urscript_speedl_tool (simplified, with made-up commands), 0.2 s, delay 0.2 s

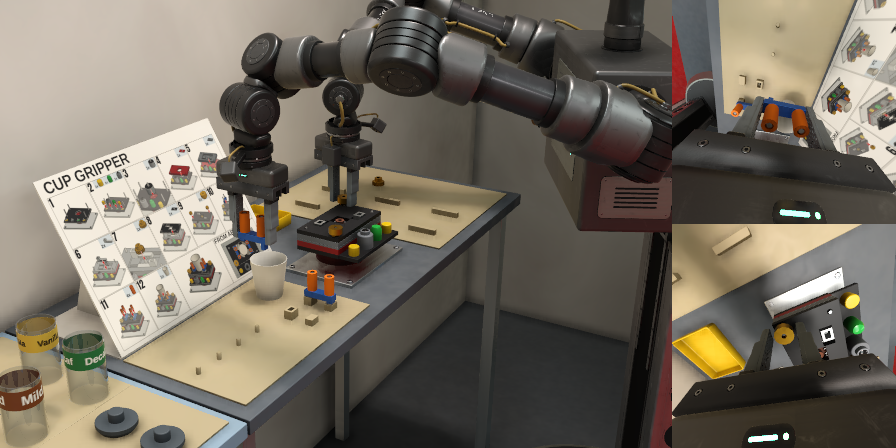R 13 632 1674, 0 100 0, 75 0 -66, 33. L -134 578 1369, 0 100 0, -85 0 52, 55. Base. Camera 728, 0 38 92, 100 0 0

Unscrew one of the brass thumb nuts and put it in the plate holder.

right: speedl(in_tool([0.002, 0.001, 0.000, 0.00, 0.00, 2.00]), a=5)
right: rq_move(178)
left: speedl(in_tool([0.000, 0.000, 0.000, 0.00, 0.00, 0.00]), a=5)
left: rq_move(142)
set_base([0.000, 0.000, 0.00])
